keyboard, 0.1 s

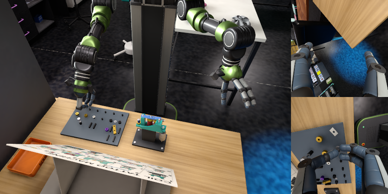R -258 654 572, -1 100 -5, 30 5 95, 0, tips 0 -10 129, 12 8 131, -12 5 129. L 342 525 480, 21 72 -66, -21 70 69, 126, tips 0 75 145, 12 -74 147, -12 -74 147. Base. Camera 1533, 1 72 69, 100 -1 0

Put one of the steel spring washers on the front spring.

R> d18 r15 s10
